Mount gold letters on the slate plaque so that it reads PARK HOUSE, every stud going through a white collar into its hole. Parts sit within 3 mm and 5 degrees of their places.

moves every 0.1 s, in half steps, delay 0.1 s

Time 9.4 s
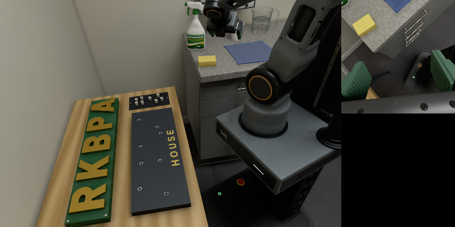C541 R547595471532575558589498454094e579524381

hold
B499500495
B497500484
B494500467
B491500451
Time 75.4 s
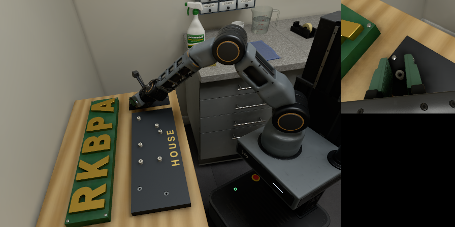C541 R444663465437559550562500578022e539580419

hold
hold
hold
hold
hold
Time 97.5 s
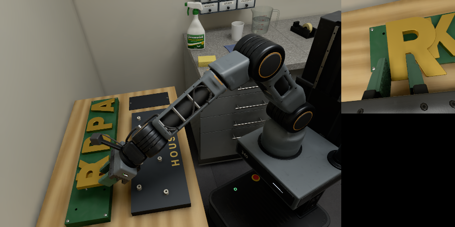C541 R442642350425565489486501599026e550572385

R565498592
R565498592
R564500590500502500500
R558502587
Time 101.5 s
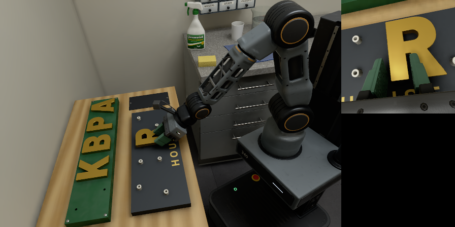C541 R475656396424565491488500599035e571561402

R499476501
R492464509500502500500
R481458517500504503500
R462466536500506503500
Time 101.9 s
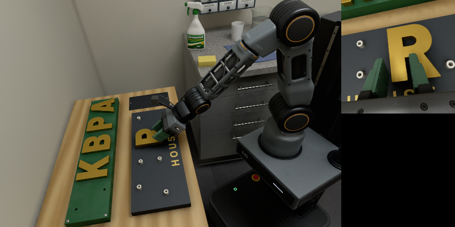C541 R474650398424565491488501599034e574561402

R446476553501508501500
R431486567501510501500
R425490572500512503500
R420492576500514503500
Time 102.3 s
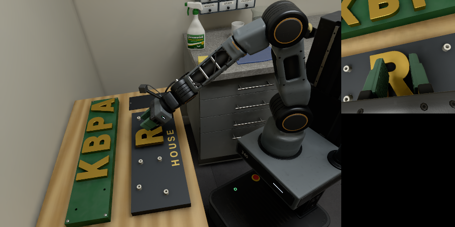C541 R462646409423564495494500600034e569562404

R420494579500514503500
R418494580501514504500
R417492578500516506500
R420492576501514507500
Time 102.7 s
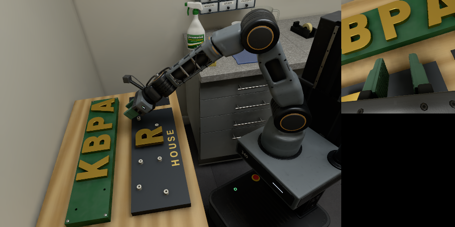C541 R442645427421561504506501600034e552569411

R425494569501512507500
R434496561500510506500
R443500553500508503500
R453508544500506500500
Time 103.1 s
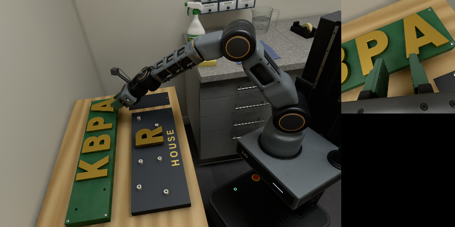C541 R430645440420559510512501599034e544575415

R463516533500506500500
R473518521500504497500
R484514512499502496500
R494508505499502496500
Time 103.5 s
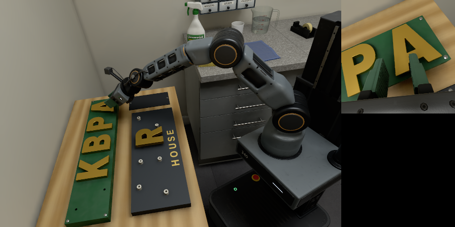C541 R422649446421561512516501599034e536583419

R499504501
hold
hold
R494508500
R489516499
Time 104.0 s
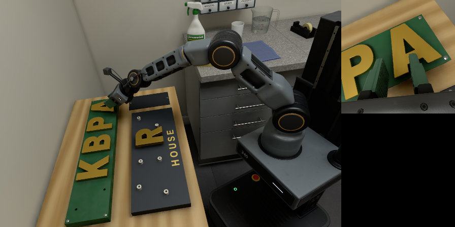C541 R422649447422561513517501599034e536584419

R487524501
R493524501
R497526500
R497522500
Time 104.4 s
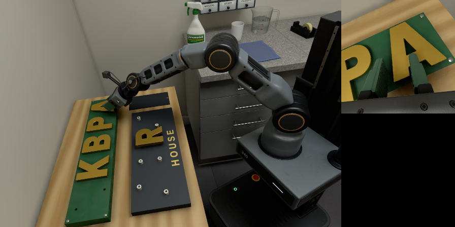C541 R420654447422561513517501599034e533586419

R500516500
R500512500
hold
R500502500
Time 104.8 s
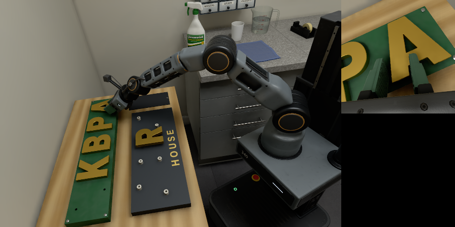C541 R420657447422561513517501599034e532588419

hold
R500500500500500500465
R500500500
hold
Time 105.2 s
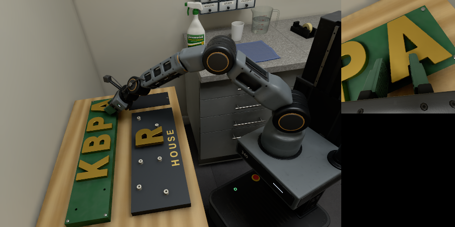C541 R420658447422561513516501599034e532588420

hold
hold
hold
R500496500
R500492500
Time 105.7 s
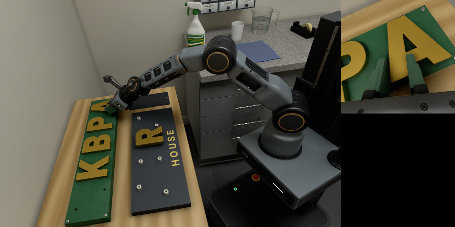C541 R420658447422561513516500599027e532588420

R500484500
R500474500
R500468500
R500464500501500501500
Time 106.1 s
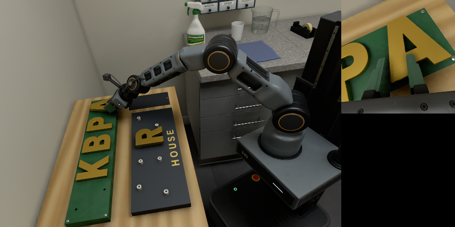C541 R420654447422562513516501599027e533586419

R499460499501500504500
R500460497501500507500
R509464486502500509500
R525466468
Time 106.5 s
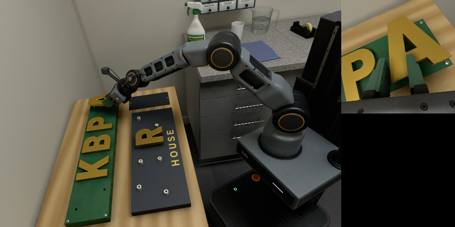C541 R420647446421560513516501599027e535584419

R540474446
R553484430
R562494419500498500500
R566498412
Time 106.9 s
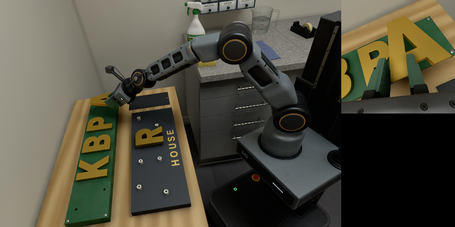C541 R428642436419558513517500599027e543576413

R568500411
R567500409
R567500409
R568500411
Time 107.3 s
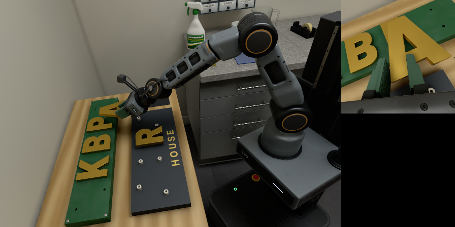C541 R442642418419557513516500599027e555568406

R566500412499500501500
R567500409
R565500411
R563500415
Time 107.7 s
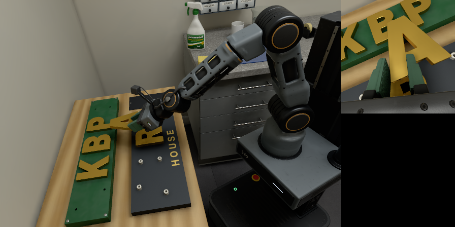C541 R459642396419557513516501599027e568562399

R560500420500498500500
R556500427
R548504436
R540508443
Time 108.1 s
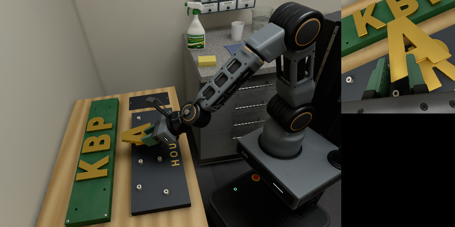C541 R471642381419557512515501599027e575560397

R533512452499500499500
R526516463499500496500
R519518476500500494500
R512518487500502494500
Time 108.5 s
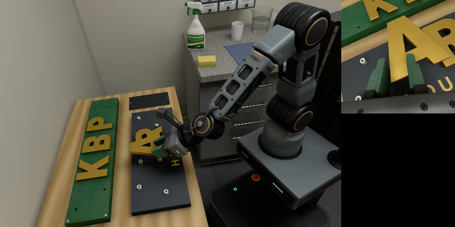C541 R478644372420559512516501599027e576560395

R505514493
R501506499501500499500
R500500500
hold
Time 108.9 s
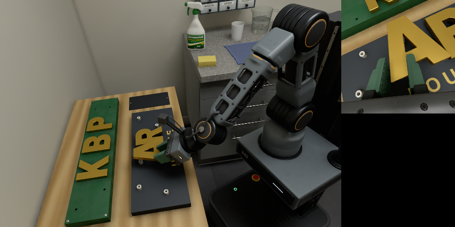C541 R479647370422561513516500599027e575561394

hold
R501506499499500501500
R503512500
R501512499
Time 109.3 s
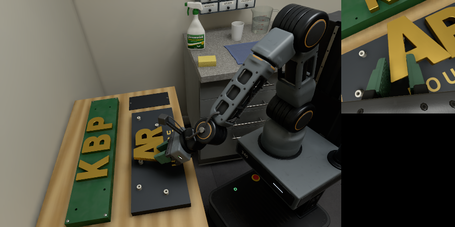C541 R479648370422561513516500599027e575561394

R500508500
R500510500
R500512500
R500512500
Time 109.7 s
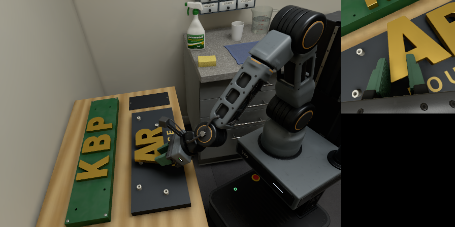C541 R479651370422561513516500599027e573561393

R500510500
R501508501
R501508501
R500508500
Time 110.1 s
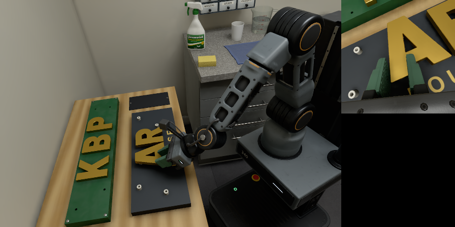C541 R480653370422561513516500599027e571562392

R500506500
R500504500
hold
hold
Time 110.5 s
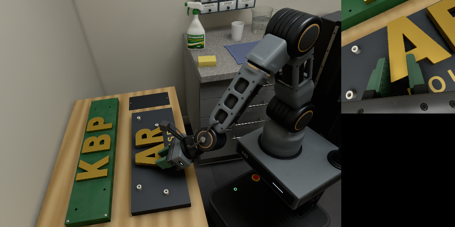C541 R479654370422561513516500599027e570562392

hold
R500502500
R500508500
R500510500
R500508500500500500510
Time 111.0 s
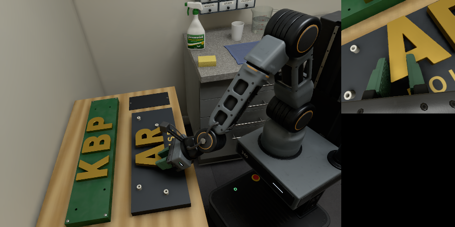C541 R479656370422561513516500599027e570562391

R501504499500500500508
hold
hold
R500498500
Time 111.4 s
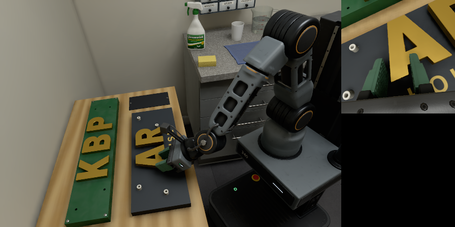C541 R480656370422561513517500599035e569563391

R500490500
R499478501499498501500
R493466501499494501500
R483462502499488499497
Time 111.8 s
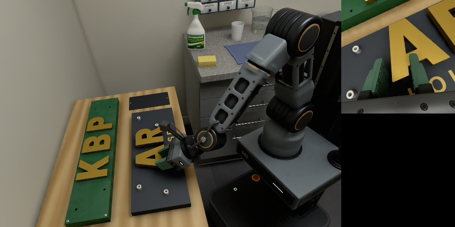C541 R479652370421560511515501599035e572562393

R461466505500482497500
R443472508500478497500
R430484508500474494500
R427490508502470493500
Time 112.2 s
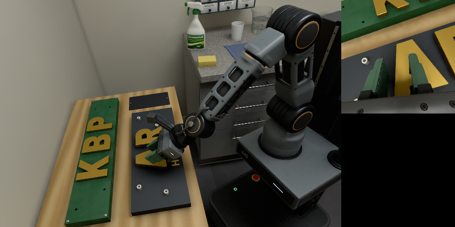C541 R470647371422562500501501600032e571562395

R430494508502468496500
R434494507502466496500
R437494507500466497500
R433494506500466500500
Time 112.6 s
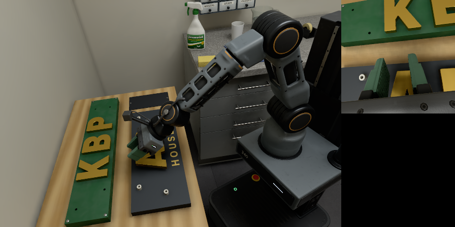C541 R454646373427566480474501597032e559565396

R430494506498466504500
R432496507500468506500
R434498507498470507500
R440504508497474505500
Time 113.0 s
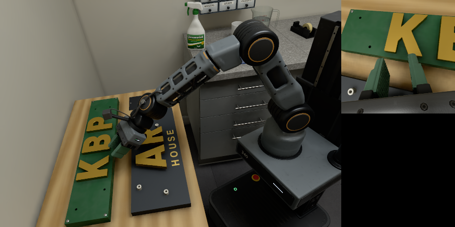C541 R439645374432563463452500588032e547572399

R450510507497480505500
R460514506497484505500
R473514503498488504500
R483514502497492503500
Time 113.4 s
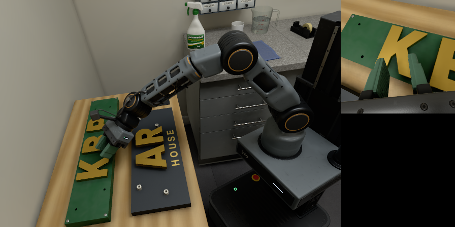C541 R431647375435560453442501581032e540578401

hold
R497502500500498500500
hold
hold
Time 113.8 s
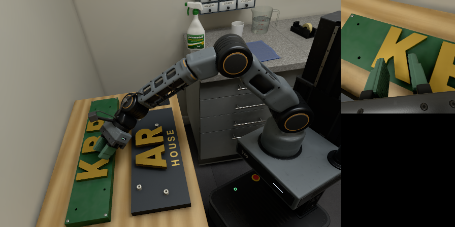C541 R429649375436559451439501579032e537580402

R495508497
R489514491
R486522491
R491526492500498500500
